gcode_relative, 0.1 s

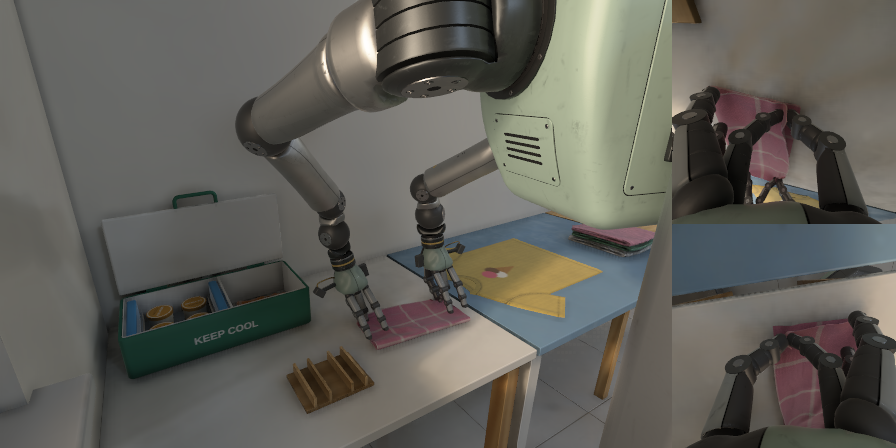R 548 -20 24, -11 -10 -99, -96 -24 13, 0, tips 0 -3 145, 23 78 145, 0 9 148, -23 78 145. L 488 213 22, -15 -24 -96, 95 23 -20, 0, tips 0 8 146, 23 -78 145, 0 -6 148, -23 -78 145. Base. Camera -312 401 573, 93 -15 -34, -17 -98 -3

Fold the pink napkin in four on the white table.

T1 G91 G1 X-0.4 Y-0.1 Z1.5
T1 M100 (thumb) 0.0 -9.8 3.9
T1 M100 (index) 0.0 6.2 -2.7
T1 M100 (middle) 0.0 10.9 6.0
T1 M100 (ring) 0.0 5.7 -2.7
T2 G91 G1 X0.1 Y-0.2 Z0.9
T2 M100 (thumb) 0.0 9.0 4.0
T2 M100 (index) 0.0 -6.9 -2.9
T2 M100 (middle) 0.0 -11.5 6.3
T2 M100 (ring) 0.0 -6.1 -3.1
